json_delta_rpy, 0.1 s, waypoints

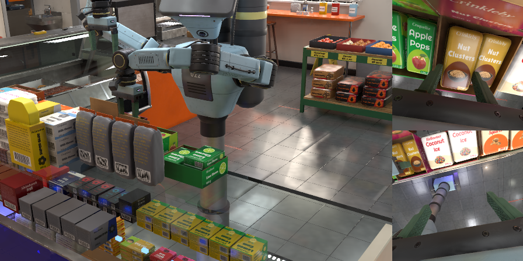R 289 -299 342, -1 0 -100, 0 -100 0, 110. L 390 -91 136, 2 -1 -100, -1 -100 1, 58. Camera 1570 1126 702, -74 -57 -35, -61 80 -2

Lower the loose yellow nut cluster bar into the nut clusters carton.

{"right": {"position": {"x": -0.9, "y": 0.1, "z": -0.2}, "rotation": {"roll": -0.1, "pitch": -0.3, "yaw": 0.0}}, "left": {"position": {"x": -1.3, "y": 1.5, "z": -8.9}, "rotation": {"roll": -0.1, "pitch": 0.0, "yaw": 0.0}, "grip": 0.44}}
